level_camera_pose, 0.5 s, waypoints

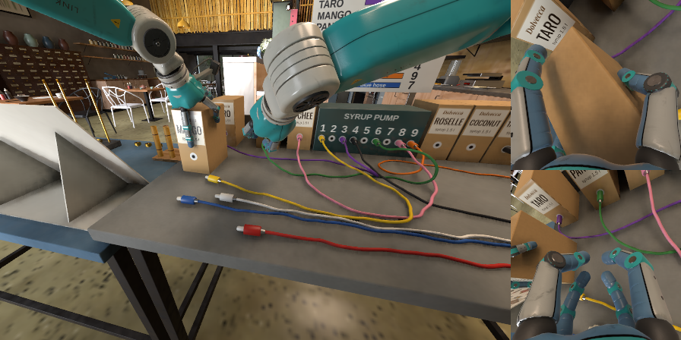R 20 118 406, -14 56 82, 22 82 -52, 25, tips 0 -19 123, 19 0 123, 0 19 123, -20 0 123. L -146 107 510, 16 77 62, 97 0 -26, 77, tips 0 42 123, 75 0 121, 0 -49 123, -87 0 116. Base. Head -9 28. Camera 245, 0 46 89, 100 0 0
R505530352486556582522582448025t500500500i500500500m500500500r500500500 L464527378516577562597500474077t500500500i500500500m500500500r500500500 B500500500 E500500

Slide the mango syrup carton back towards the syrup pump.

R505529351 L464526378517576562597500474081t500502500m500497500r501500501 E501500
